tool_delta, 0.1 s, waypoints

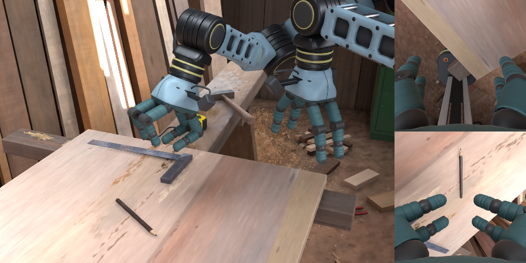R -69 391 771, -35 90 -26, -72 -43 -54, 33, tips 19 -25 110, 19 24 109, -19 25 110, -19 -25 110. L 193 370 772, 0 100 0, -44 0 90, 112, tips 19 66 131, 19 -66 131, -19 -66 131, -19 66 131. Camera 570, 0 42 91, 100 0 0

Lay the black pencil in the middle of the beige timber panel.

done
